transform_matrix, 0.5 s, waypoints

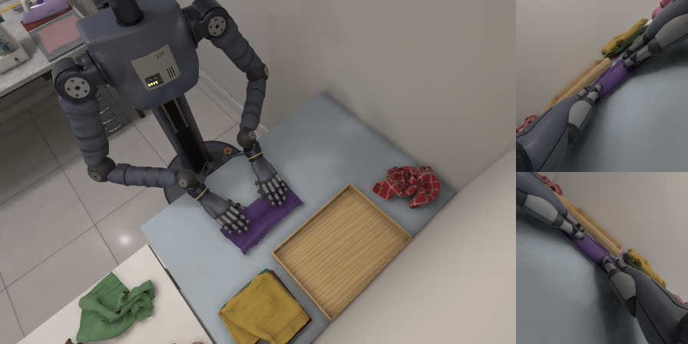R 508 -29 764, 35 13 -93, 87 31 38, 29, tips 55 104 74, 27 143 97, 4 153 102, -17 145 97, -40 123 85. L 495 138 763, 37 -3 -93, -93 7 -37, 29, tips 55 -104 75, 27 -143 97, 4 -154 102, -17 -144 97, -40 -123 85. Base. Camera 939 -85 1835, -44 20 -88, 53 84 -8
right matrix: -0.334 0.873 0.354 0.508 0.942 0.309 0.127 -0.029 0.002 0.376 -0.927 0.764; gripper: 0.029; thumb: 0.055 0.104 0.074; index: 0.027 0.143 0.097; middle: 0.004 0.153 0.102; ring: -0.017 0.145 0.097; little: -0.040 0.123 0.085
left matrix: -0.077 -0.925 0.372 0.495 -0.997 0.072 -0.029 0.138 0.000 -0.373 -0.928 0.763; gripper: 0.029; thumb: 0.055 -0.104 0.075; index: 0.027 -0.143 0.097; middle: 0.004 -0.154 0.102; ring: -0.017 -0.144 0.097; little: -0.040 -0.123 0.085
base: 0.000 0.000 0.000

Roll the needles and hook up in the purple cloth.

right matrix: -0.334 0.874 0.354 0.507 0.942 0.309 0.127 -0.029 0.001 0.376 -0.927 0.762; gripper: 0.030; thumb: 0.056 0.104 0.075
left matrix: -0.076 -0.926 0.369 0.494 -0.997 0.071 -0.029 0.138 0.001 -0.370 -0.929 0.761; gripper: 0.030
